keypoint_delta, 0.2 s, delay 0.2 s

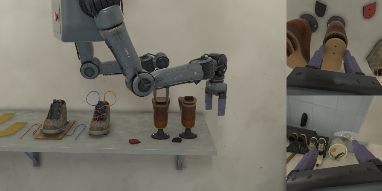R 309 418 1565, 0 100 0, -34 0 94, 94. L 95 449 1940, 1 97 26, -100 0 5, 53. Base. Camera 672, 0 22 98, 100 0 0

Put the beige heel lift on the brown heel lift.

R500500500 L500510500509501500491501500
